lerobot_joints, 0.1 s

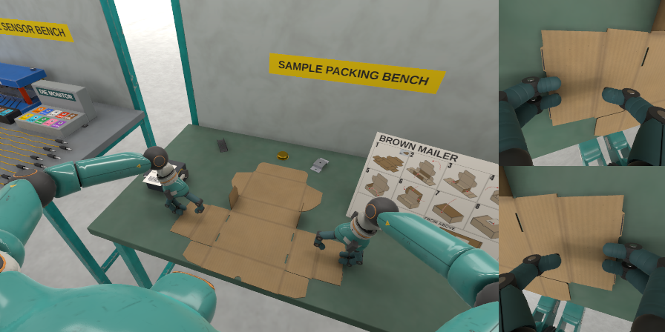R joints 73 63 -79 83 -74 58 -62, 508 -243 26, 0 34 -94, -1 -94 -34, 48, tips 0 -33 129, 12 32 131, -12 32 131. L joints 62 58 -59 83 -88 68 -59, 512 228 25, 1 -34 -94, -1 -94 34, 48, tips 0 33 130, 12 -32 131, -12 -33 131. Torso joints 473. Base. Camera 14 -173 752, 71 26 -65, 34 -94 -1
{"right_j1.pos": 73.3, "right_j2.pos": 63.3, "right_j3.pos": -79.1, "right_j4.pos": 82.9, "right_j5.pos": -74.5, "right_j6.pos": 58.3, "right_j7.pos": -61.9, "right_grip.pos": 38, "right_thumb_x.pos": 0.0, "right_thumb_y.pos": -33.3, "right_thumb_z.pos": 129.2, "right_index_x.pos": 11.5, "right_index_y.pos": 31.9, "right_index_z.pos": 130.7, "right_middle_x.pos": -11.5, "right_middle_y.pos": 32.2, "right_middle_z.pos": 131.1, "left_j1.pos": 62.1, "left_j2.pos": 58.2, "left_j3.pos": -59.2, "left_j4.pos": 82.9, "left_j5.pos": -87.6, "left_j6.pos": 68.3, "left_j7.pos": -58.9, "left_grip.pos": 38, "left_thumb_x.pos": 0.0, "left_thumb_y.pos": 32.8, "left_thumb_z.pos": 130.0, "left_index_x.pos": 11.5, "left_index_y.pos": -31.9, "left_index_z.pos": 131.2, "left_middle_x.pos": -11.5, "left_middle_y.pos": -32.6, "left_middle_z.pos": 130.8, "t1.pos": 473.3, "forward.pos": 0.0, "left.pos": 0.0, "turn_left.pos": 0.0}

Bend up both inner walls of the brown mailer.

{"right_j1.pos": 71.1, "right_j2.pos": 64.5, "right_j3.pos": -78.8, "right_j4.pos": 82.0, "right_j5.pos": -73.8, "right_j6.pos": 57.7, "right_j7.pos": -65.1, "right_grip.pos": 38, "right_thumb_x.pos": 0.0, "right_thumb_y.pos": -33.3, "right_thumb_z.pos": 129.1, "right_index_x.pos": 11.5, "right_index_y.pos": 31.9, "right_index_z.pos": 130.8, "right_middle_x.pos": -11.5, "right_middle_y.pos": 32.4, "right_middle_z.pos": 131.1, "left_j1.pos": 59.8, "left_j2.pos": 59.5, "left_j3.pos": -58.7, "left_j4.pos": 81.7, "left_j5.pos": -86.4, "left_j6.pos": 67.4, "left_j7.pos": -62.5, "left_grip.pos": 38, "left_thumb_x.pos": 0.0, "left_thumb_y.pos": 33.1, "left_thumb_z.pos": 130.2, "left_index_x.pos": 11.5, "left_index_y.pos": -31.8, "left_index_z.pos": 131.2, "left_middle_x.pos": -11.5, "left_middle_y.pos": -32.3, "left_middle_z.pos": 130.7, "t1.pos": 473.2, "forward.pos": 0.0, "left.pos": 0.0, "turn_left.pos": 0.0}
